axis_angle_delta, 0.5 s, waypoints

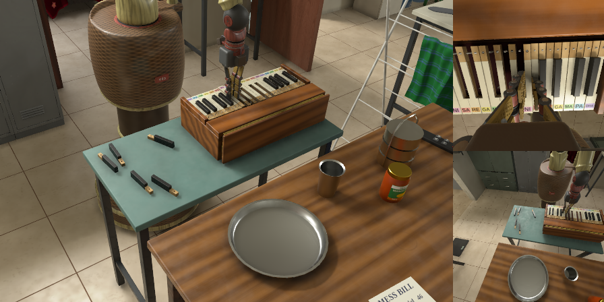R 510 112 131, 0 0 -100, -1 -100 0, 11. Base. Camera 1565 -721 975, -61 47 -64, 59 81 4

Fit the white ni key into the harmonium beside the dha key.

position: 0.0 0.0 0.0; rotation: 0.77 -0.63 0.03 0.1; gripper: 2.6
base: 0.0 0.0 0.0
